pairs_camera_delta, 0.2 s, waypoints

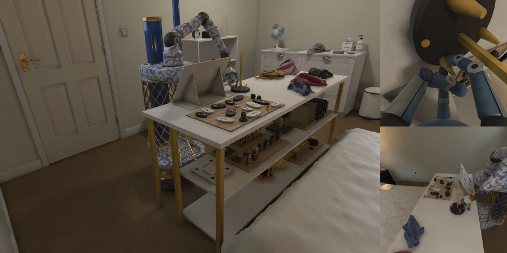R 324 -302 1772, 21 96 -18, 20 -22 -95, 22, tips 0 28 102, 13 6 148, -12 7 148. Base. Camera 1249, -5 -91 -40

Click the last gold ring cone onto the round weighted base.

position x=+0 y=-4 z=-2 rotation rx=+0.1 ry=+0.1 rz=-0.1 grip=-16 thumb thumb_x=+0 thumb_y=+0 thumb_z=+0 index index_x=-13 index_y=-2 index_z=-6 middle middle_x=+12 middle_y=-3 middle_z=-6 | base forward=+0 left=+0 turn_left=+0.0
